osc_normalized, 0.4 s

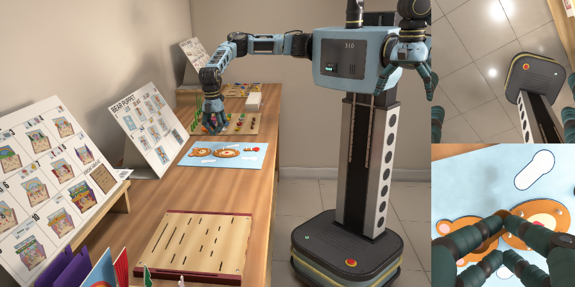R 523 -285 870, -3 2 -100, -44 90 3, 0, tips 19 -7 131, 19 8 132, -19 6 130, -19 -6 131. L 342 355 1086, 0 0 -100, 24 -97 0, 112, tips 19 66 131, 19 -66 131, -19 -66 131, -19 66 131. Base. Camera 1304 817 1343, -54 -76 -37, -80 60 -7

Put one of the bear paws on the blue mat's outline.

[0.356, 0.311, -0.191, -0.025, -0.005, -0.169, 1.00, 0.000, 0.000, 0.000, 0.000, 0.000, 0.000, 0.000, 0.000, 0.000, 0.000, 0.000, 0.000, 0.000, 0.003, -0.001, 0.000, 0.000, 0.000, -1.00, 0.000, 0.000, 0.000, 0.000, 0.000, 0.000, 0.000, 0.000, 0.000, 0.000, 0.000, 0.000, 0.000, 0.000, 0.000]
